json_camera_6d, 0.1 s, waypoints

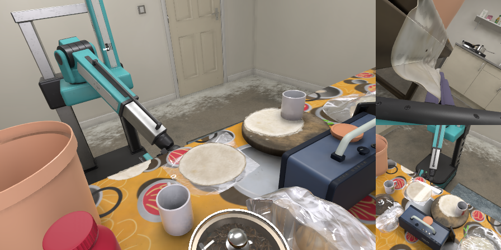R -252 242 850, -73 44 -53, -68 -58 45, 2. Camera 1246, -12 -86 -50
{"arm": {"position": [-0.252, 0.242, 0.850], "rotation": [0.112, -0.689, -0.716, -0.678, -0.580, 0.451], "gripper": 0.002}}

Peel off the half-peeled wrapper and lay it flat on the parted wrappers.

{"arm": {"position": [-0.258, 0.231, 0.849], "rotation": [0.201, -0.618, -0.760, -0.668, -0.654, 0.355], "gripper": 0.000}}
